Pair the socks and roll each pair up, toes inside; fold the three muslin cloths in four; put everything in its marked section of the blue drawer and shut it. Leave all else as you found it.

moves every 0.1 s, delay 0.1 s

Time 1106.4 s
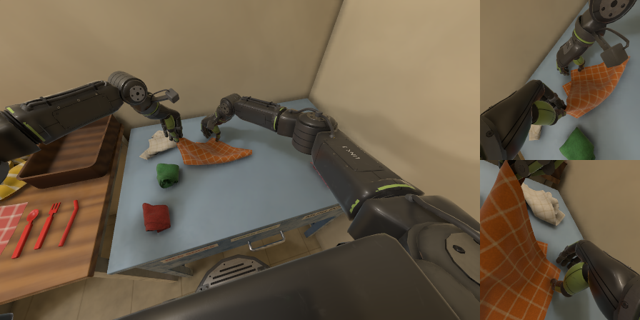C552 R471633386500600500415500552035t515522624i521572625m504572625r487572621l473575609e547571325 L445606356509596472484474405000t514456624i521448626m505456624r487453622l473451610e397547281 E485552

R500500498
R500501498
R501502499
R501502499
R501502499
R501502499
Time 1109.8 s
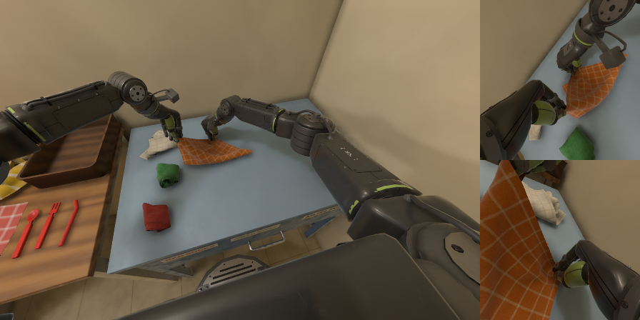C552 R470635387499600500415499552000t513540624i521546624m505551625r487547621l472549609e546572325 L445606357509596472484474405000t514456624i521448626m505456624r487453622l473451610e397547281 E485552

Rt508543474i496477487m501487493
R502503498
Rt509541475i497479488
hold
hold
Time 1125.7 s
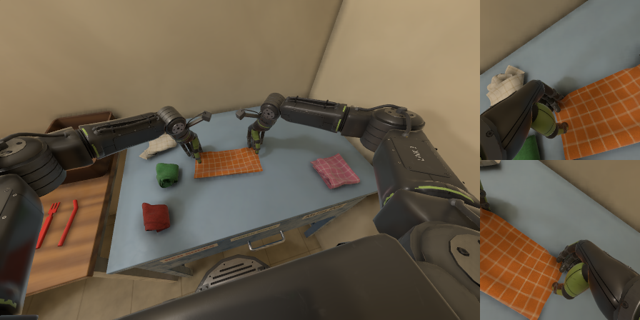C552 R516631368496593464475534591033t508517624i521574626m504557625r488565621l472567609e586564320 L460630356526592472525466410036t509483624i521420629m504443625r487435622l473433610e408558288 E485552

R500493501 L499494501i500491499
R500490501 L498491501i500492499
R500489502 L497489501i500492499
R500488503 L497488502i500495499
R499489503 L498489502i500498499
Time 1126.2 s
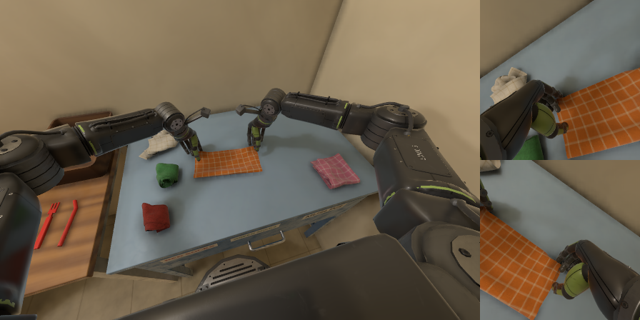C552 R516627369496593464475534591033t508517624i521574626m504557625r488565621l472567609e586563320 L460627357526592472525466410041t509483624i522410628m504443625r487435622l473433610e407556288 E485552

R499490502 L498490501i500502500
R500492501 L498491501i500505500
R500493500e497495502 L498493501i500507500
R500495500 L499496500i500507500
R499497500 Li500507499
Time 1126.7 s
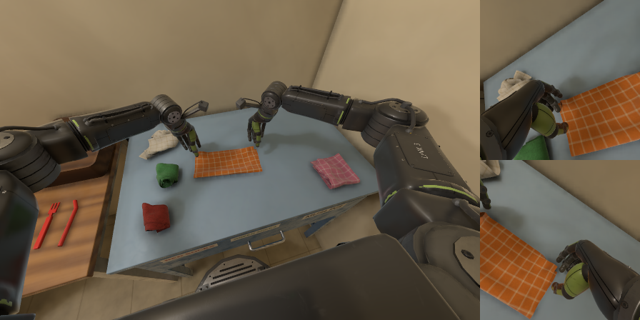C552 R516623371496593464475534591033t508517624i521574626m504557625r488565621l472567609e586561320 L459623358526592472525465410040t509483624i521413628m504443625r487435622l473433610e407555288 E485552

L499499499i500506499
Li500506499
Li500506498
hold
hold
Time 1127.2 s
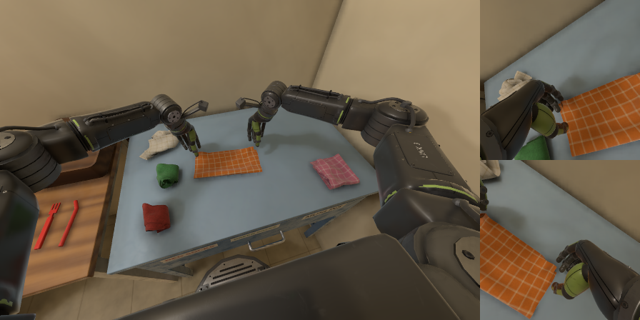C552 R516623371496593464475534591033t508517624i521574626m504557625r488565621l472567609e585561320 L459623358526592472525465410034t509483624i521425626m504443625r487435622l473433610e407555288 E485552

R499498498500498500500t507498501i500504500m500517500r500512500l500514500 L499498498t506497500i500502500m500485500r500491500l500492500
R498496498501497500500 L497496499501501500500
R496495497502495500500m500515500r500511500 L494493499501501501500t505497500m500487500
R495494496502492500500m500509500 L492491499501501501500
R493492494502489500500 L489489499502502502500m500498500
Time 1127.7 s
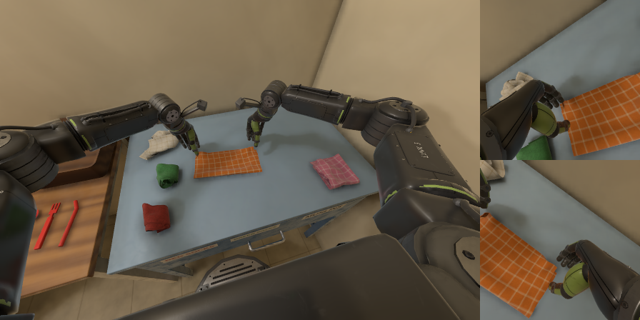C552 R515622371498594465470533590046t515515625i521578626m504574626r488577621l472581609e585561320 L457621358525593473525467409037t514480624i521427625m504428625r487426622l473425610e406553287 E485552

R491490493503486501500 L487487499502502502500
R490489493504484501500 L485485499502502503500
R489489492504483500500 L483484500503503503500
R488490491504482501500 L482484500503503503500
R488491491504481501500 L480485500502503502500
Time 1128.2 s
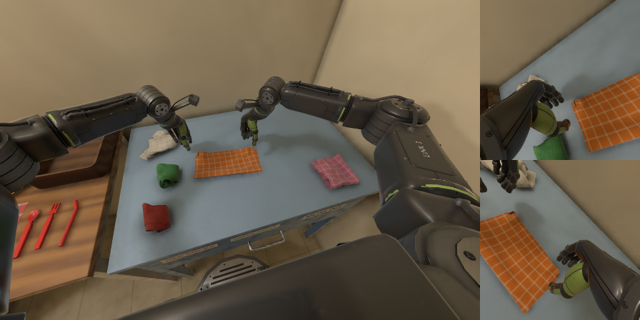C552 R511618368505596471448528581048t515515625i521578626m504578626r488578621l472581609e585560321 L450615359520595475522471407037t515480624i521427625m504427625r487426622l473425610e402550285 E485552

R488493491504481502500 L480487500502502502500e493492495
R487495490505481503500e496500502 L479490500503502503500
R487498489504482503500e497501501 L479491500503502503500
R487499489504482503500e497502501 L479493500502502502500
R486501489504482503500 L478495501502502502500
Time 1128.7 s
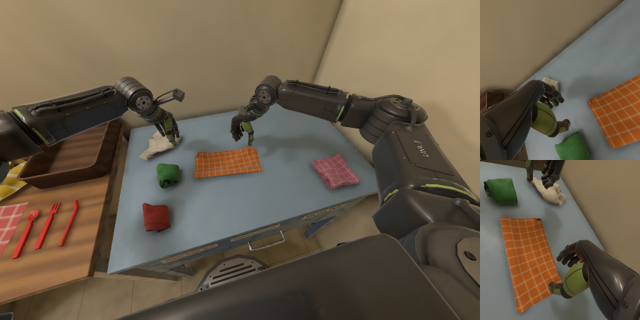C552 R504615364510598482422519559048t515515625i521578626m504578626r488578621l472581609e584560321 L439609360514597479520477405037t515480624i521427625m504427625r487426622l473425610e397546281 E485552

R485501489504482504500 L477495501503502502500
R486502489503482504500 L478495501503502502500
R487504489503481504500 L477496500502502502500
R488506490503481504500 L476497500502503502500
R488508490503482504500 L476498500502503502500
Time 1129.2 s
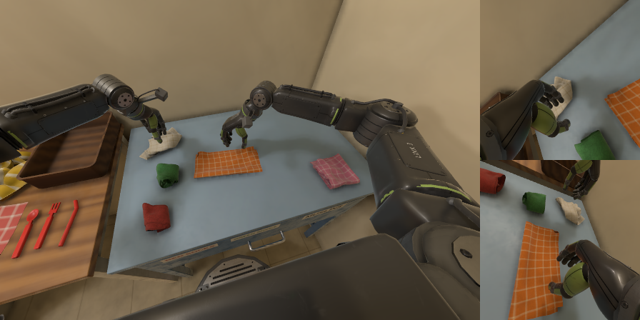C552 R496617358508599493404510526048t515515625i521578626m504578626r488578621l472581609e581564322 L425606361509598483516482403037t515480624i521427625m504427625r487426622l473425610e391546275 E485552

R488510490503482504500 L476499500502503502500
R489510490502482504500 L476500500501503502500
R491510491501484504500 L478500500501503502500
R493510493501486503500 L481500499501502502500e497500497
R494509494501488503500 L485500499501502502500e498499498
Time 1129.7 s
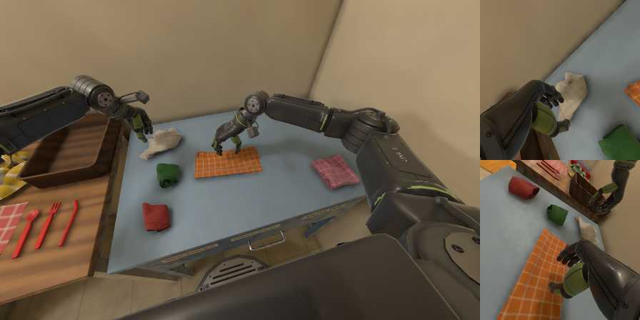C552 R490622354503600498400503496048t515515625i521578626m504578626r488578621l472581609e578569322 L413606361505599485512485402037t515480624i521427625m504427625r487426622l473425610e388548272 E485552

R495506494501490502500 L488499499501502502500e499501500
R497504496501494501500 L492500499e500502501
R498502497501496501500 L495500499
hold
hold
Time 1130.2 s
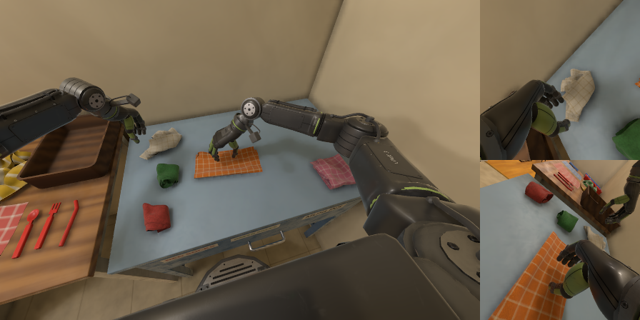C552 R487626352500600500402500480048t515515625i521578626m504578626r488578621l472581609e575573322 L407607361502599486509486401037t515480624i521427625m504427625r487426622l473425610e387548271 E485552

hold
R501500499
hold
R502500499 L502498500
hold
R501500499
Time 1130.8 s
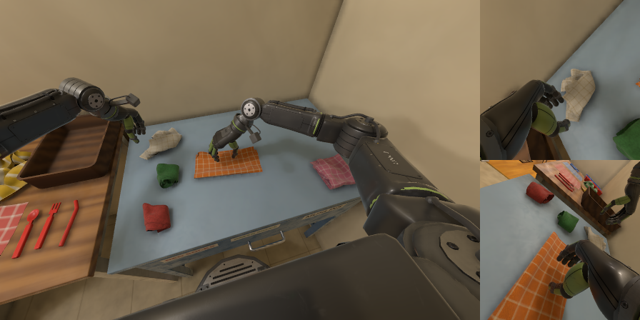C552 R488627352500600500402500480048t515515625i521578626m504578626r488578621l472581609e575573322 L407607362502599486509486401037t515480624i521427625m504427625r487426622l473425610e387548271 E485552

hold
hold
R500500499
R501501499
R501503499
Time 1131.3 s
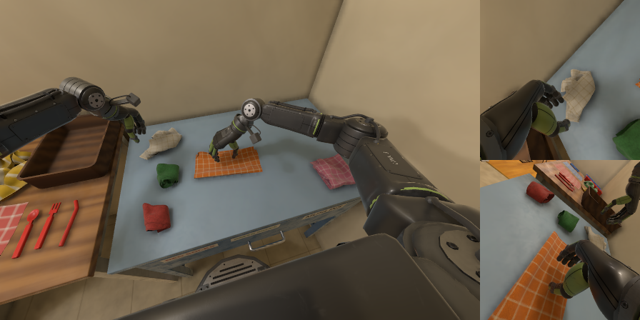C552 R488627352500600500402500480048t515515625i521578626m504578626r488578621l472581609e575573322 L407607362502599486509486401037t515480624i521427625m504427625r487426622l473425610e387548271 E485552

R502505500
R502506500
R501506499
R501506499500500500500
R502505499
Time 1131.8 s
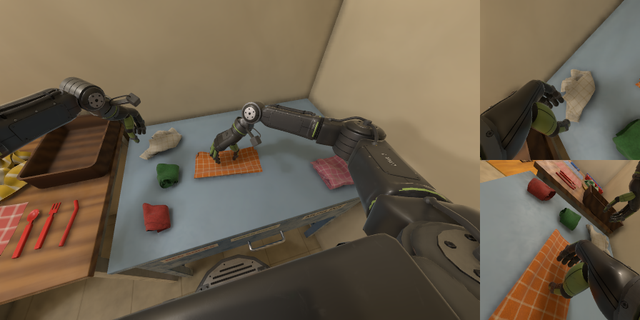C552 R488631352500600500402500480048t515515625i521578626m504578626r488578621l472581609e575575322 L407607362502599486509486401037t515480624i521427625m504427625r487426622l473425610e387548271 E485552

R501504499
R501502499
hold
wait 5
R500498500
hold
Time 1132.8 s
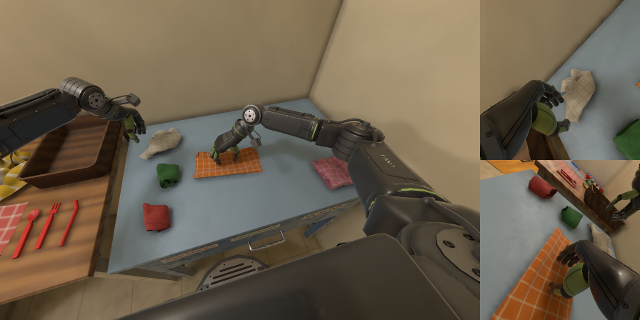C552 R488633352500600500402500480048t515515625i521578626m504578626r488578621l472581609e574576321 L407607362502599486509486401037t515480624i521427625m504427625r487426622l473425610e387548271 E485552

hold
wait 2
R501501498
R501502499
R501503499
R500502499
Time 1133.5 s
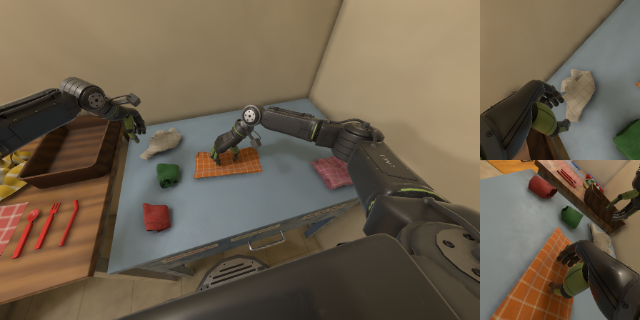C552 R489633353500600500402500480048t515515625i521578626m504578626r488578621l472581609e574576321 L407607362502599486509486401037t515480624i521427625m504427625r487426622l473425610e387548271 E485552

R500502499
R501502499
R501502499
R501502499
R500502499
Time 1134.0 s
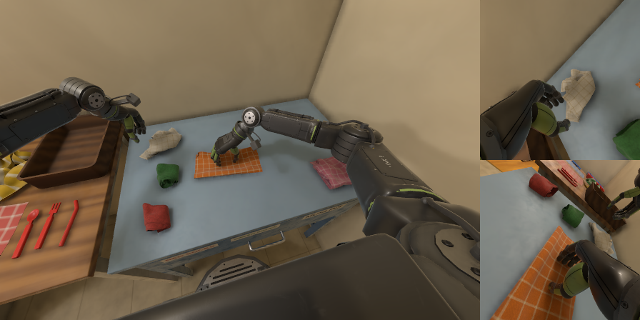C552 R489635353500600500402500480048t515515625i521578626m504578626r488578621l472581609e574577321 L407607362502599486509486401037t515480624i521427625m504427625r487426622l473425610e387548271 E485552

R500503499t500501500
hold
Rm500501500
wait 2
R501502499t499506500i500494500m500495500r500495500l500494500
hold
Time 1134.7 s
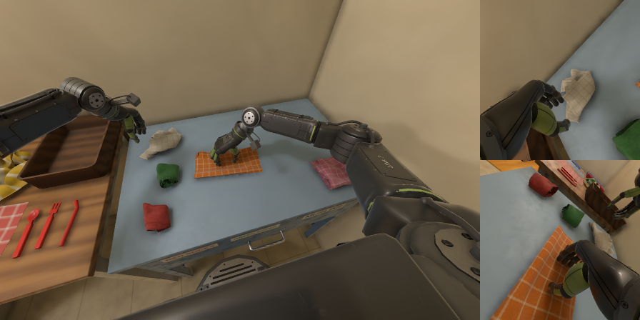C552 R488635353500600500402500480048t515514625i521578626m504578625r488578621l472581609e574577321 L407607362502599486509486401037t515480624i521427625m504427625r487426622l473425610e387548271 E485552

Ri500494500m500495500r500495500l500494500
Rt500505500i500494500m500495500r500495500l500494500
Rt500505500i500494500m500495500r500495500l500494500
Rt500506500i500493500m500495500r500495500l500495500
Rt500506499i500493499m500495500r500495500l500495500
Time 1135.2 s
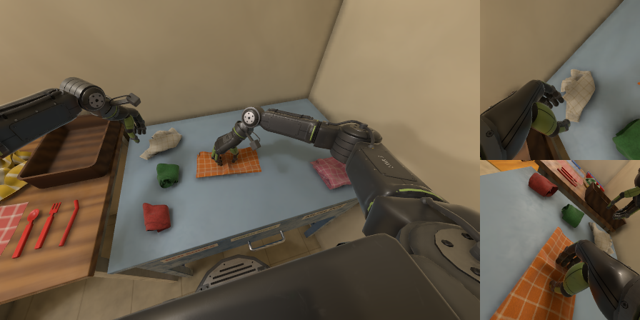C552 R488635353500600500402500480035t515519625i521569626m504569625r488570621l472570609e574577321 L407607362502599486509486401037t515480624i521427625m504427625r487426622l473425610e387548271 E485552

Rt500507499i500493499m500495500r500495500l500495500
Rt500506500i500493500m500495500r500495500l500495500
Rt500505500m500495500r500495500l500495500
R501503498t500505500i500495500m500495500r500495500l500495500
Rt500506500i500493500m500495500r500495500l500495500
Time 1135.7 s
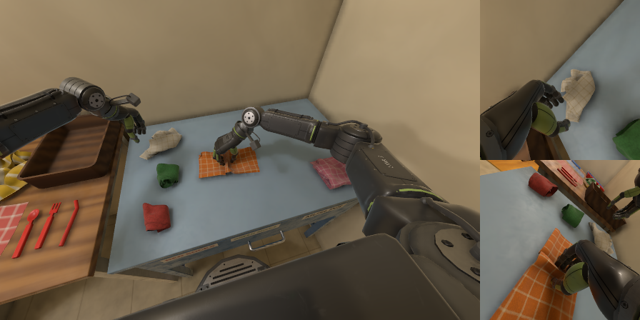C552 R488635353500600500402500480020t515526625i521560626m504562625r488562621l472563609e574577321 L407607362502599486509486401037t515480624i521427625m504427625r487426622l473425610e387548271 E485552

Rt500506500i500493500m500495500r500495500l501495500
Rt500507500i500493499m500495500r500495500l501495500
R502503499t500507499i500492498m500495500r500495500l500495500 L501499499
Rt500508499i500492498m500495500r500495500l500495500
R501502498t500503499m500495500r500495500l500495500
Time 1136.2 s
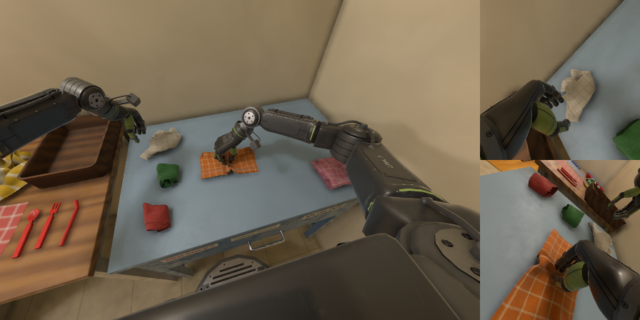C552 R488635353500600500402500480008t515531625i521552626m504555625r488555622l473555609e574577321 L407607362502599486509486401037t515480624i521427625m504427625r487426622l473425610e387548271 E485552

Rm500495500r500495500l500495500
Rm500495500r500495500
Rt501511497i499496498m500498498
R502503498t503528490i498487494m500495496
Rt505542479i497479489m501491493
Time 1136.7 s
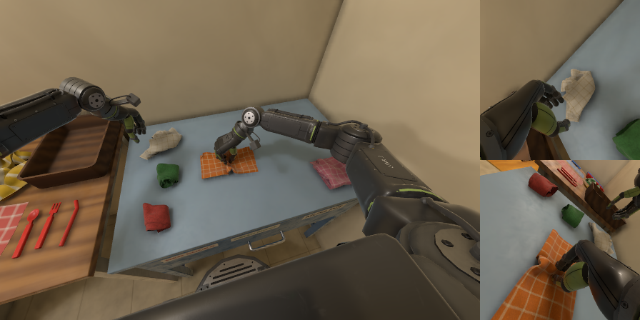C552 R488635353500600500402500480001t515533624i521549625m504550625r488547622l472549609e574577321 L407607362502599486509486401037t515480624i521427625m504427625r487426622l473425610e387548271 E485552

Rt506543476i496476487m501489493
Ri495476487
Rm500488494
Rm501488494
Rt506542476i496474486m502488494
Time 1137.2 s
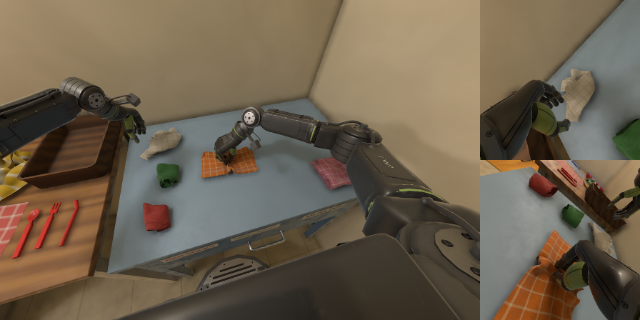C552 R488635353500600500402500480000t515537624i522550625m503550625r488547622l472549609e574577321 L407607362502599486509486401037t515480624i521427625m504427625r487426622l473425610e387548271 E485552

Rm503488494
hold
R501503499
hold
hold
R501502499
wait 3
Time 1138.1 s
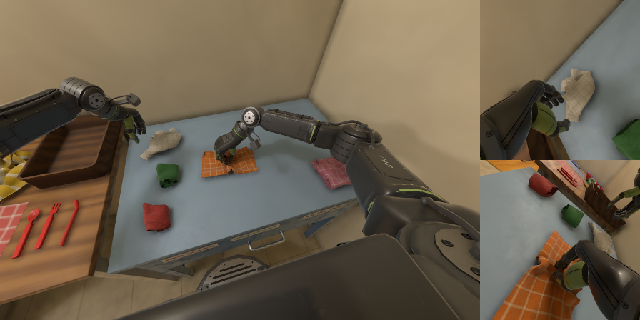C552 R488635353500600500402500480000t516537624i522550626m507550625r488547622l472549609e574577321 L407607362502599486509486401037t515480624i521427625m504427625r487426622l473425610e387548271 E485552

hold
R501503498
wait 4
R501502499
hold
hold
R501499499
hold
R501495499
R501491498
R501486498500500500500
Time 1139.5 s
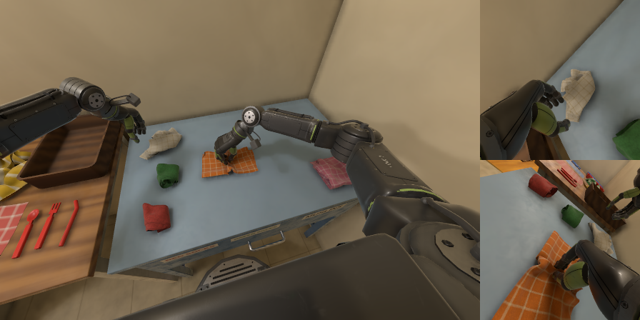C552 R488634353500600500402500480000t516537624i522550626m507550625r488547622l472549609e574577321 L407607362502599486509486401037t515480624i521427625m504427625r487426622l473425610e387548271 E485552

R502483499
R501480499
R501479499
R501480499
R501482499
